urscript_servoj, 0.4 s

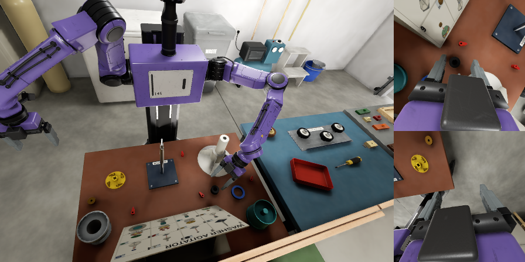R joints 154 -11 -57 116 52 -73 -49, 338 -497 264, 0 0 -100, 0 -100 0, 94. L joints 105 51 58 101 -50 -47 -24, 541 143 100, 16 -52 -84, -93 -35 4, 61. Torso joints 662. Base. Camera 816 -153 829, -59 29 -75, 28 95 15
servoj([2.6803, -0.1892, -0.9903, 2.0181, 0.9093, -1.2678, -0.8519]) # right
rq_move(0) # right
servoj([1.8256, 0.8926, 1.0199, 1.7582, -0.8712, -0.8259, -0.4103]) # left
rq_move(90) # left
set_torso([0.662])
set_base([0.000, 0.000, 0.0000])

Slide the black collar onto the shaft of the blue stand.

servoj([1.6739, 0.8771, 1.0732, 1.6699, -0.8267, -0.7671, -0.6810]) # left
set_base([0.000, 0.000, 0.0004])
